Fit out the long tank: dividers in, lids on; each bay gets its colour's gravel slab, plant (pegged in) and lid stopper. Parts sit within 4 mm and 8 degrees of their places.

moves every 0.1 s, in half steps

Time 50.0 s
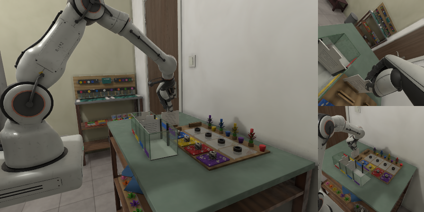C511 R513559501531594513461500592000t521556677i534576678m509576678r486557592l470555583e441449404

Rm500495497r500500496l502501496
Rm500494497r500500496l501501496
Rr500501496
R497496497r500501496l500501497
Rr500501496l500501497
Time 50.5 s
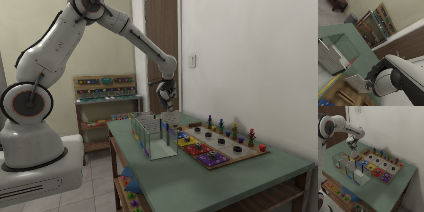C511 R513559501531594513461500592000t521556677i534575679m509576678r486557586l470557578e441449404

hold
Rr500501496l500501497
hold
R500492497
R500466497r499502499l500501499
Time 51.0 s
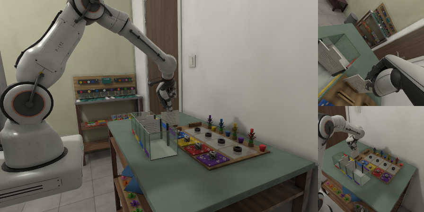C511 R513558501531594513461500592000t521556677i534575679m509576678r486558581l469558573e441449404

R498434493
R493410483
R488402471i498494498r500502499
R485402457501502499500
R481410443
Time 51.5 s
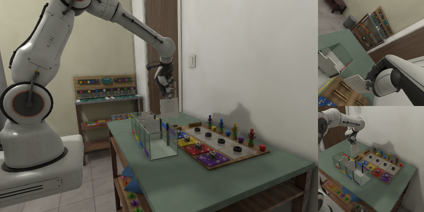C511 R511536496532594514462499592000t521556677i533575679m509576678r486561580l469559573e432442396

R476422428501502499500
R472436417
R470450407501502499500
R467464401501502499500
R464480399501504499500
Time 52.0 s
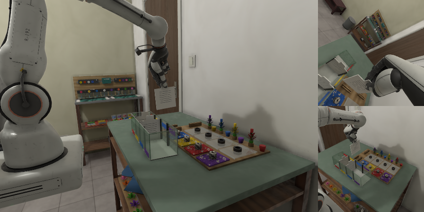C511 R504520474535592516463497593000t521556677i533575679m509576678r486561580l469559573e415434380

R466492397
R464504396500502500500
R465512394501502499500
R464518396501504499500
R466522403
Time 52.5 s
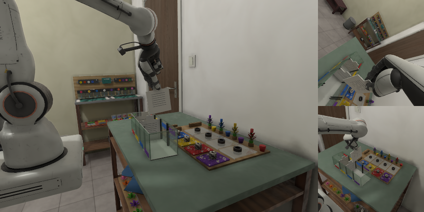C511 R495521447538591519465495594000t521556677i533575679m509576678r486561580l469559573e394434369

R475530429499502501500
R488534457
R495524482
R498510493
R500502497497500500500
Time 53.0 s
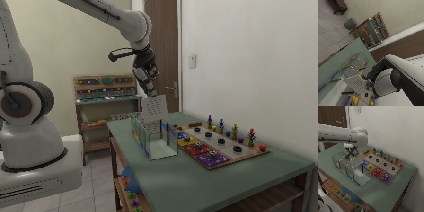C511 R491527437538591519466494594000t521556677i533575679m509576678r486561580l469559573e389434368

hold
hold
R500506500500500503500
R503514500499498504500
R503516500
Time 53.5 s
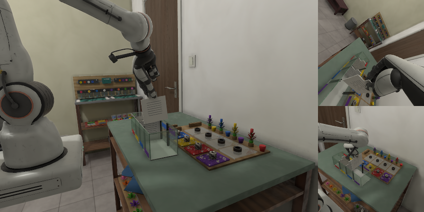C511 R491528437536591518466495594000t521556677i533575679m509576678r486561580l469559573e391434369

R503512500
R500508500
R499508499
R497508497
R497508497
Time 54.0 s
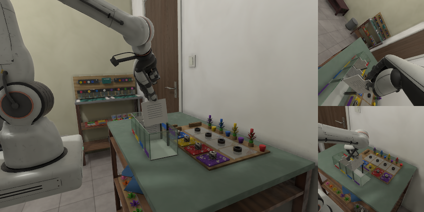C511 R491531437536592518465495594000t521556677i533575679m509576678r486561580l469559573e392434369

R496506496
R493504496
R494506498
R499510499
R506516500499500504500
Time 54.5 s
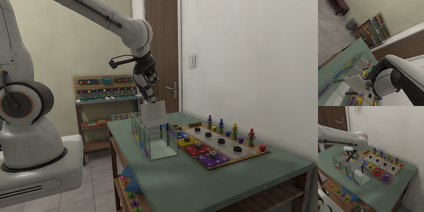C511 R490534436536592518465495594000t521556677i533575679m509576678r486561580l469559573e392434369

R511516502498500509500m499495498
R509510502
hold
R499500499
hold
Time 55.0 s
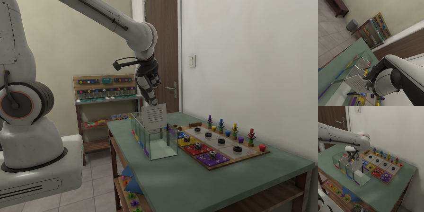C511 R491536437532593517466495594000t521556677i533575679m508576678r486561580l469559573e397434370

hold
hold
R507512501498500506500
R513530503496500510500
R513548503
R504554501
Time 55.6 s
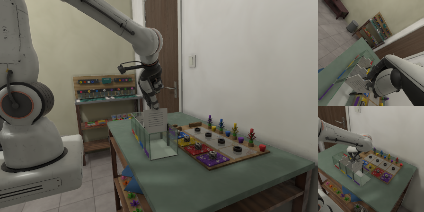C511 R493542438528595515466495594000t521556677i533575679m508576678r486561580l469559573e404433372

R499562499
R499560499
R499552499
R500538497
R497528497500500500500
